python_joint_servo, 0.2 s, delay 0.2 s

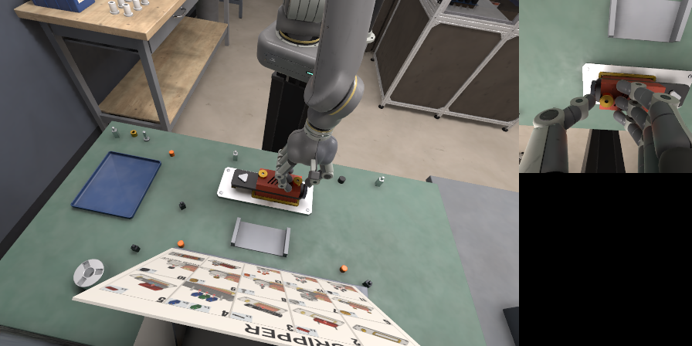R joints -23 27 6 132 -14 25 101, 400 187 99, 0 0 -100, 33 -95 0, 33, tips 0 -29 176, 30 27 178, 0 27 178, -30 27 178. Torso joints 864. Base. Camera 817 231 641, -56 -22 -80, -47 88 9
arm.servo_j([-0.402, 0.466, 0.109, 2.308, -0.249, 0.431, 1.760])
arm.gripper.move(0.033)
arm.move_thumb(0.000, -0.029, 0.176)
arm.move_index(0.030, 0.027, 0.178)
arm.move_middle(0.000, 0.027, 0.178)
arm.move_ring(-0.030, 0.027, 0.178)
torso.move(0.864)
base.move(0.000, 0.000, 0.000)

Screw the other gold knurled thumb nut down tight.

arm.servo_j([-0.184, 0.487, 0.340, 2.309, -0.521, 0.464, 1.124])
arm.gripper.move(0.034)
arm.move_middle(0.000, 0.028, 0.178)
